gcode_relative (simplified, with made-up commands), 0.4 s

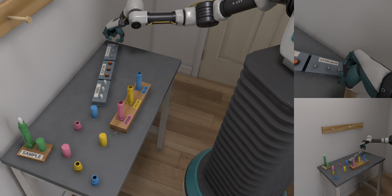R 449 -678 56, -1 0 -100, 68 -73 -1, 12, tips 17 28 107, 18 67 107, 6 43 74, -10 40 66, -22 39 60. Base. Camera 817 430 833, -32 -63 -71, -91 41 5

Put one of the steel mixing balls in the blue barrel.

G91 G1 X-1.3 Y-5.2 Z-5.5 A0.2 B-0.4 C-2.1 S11.8
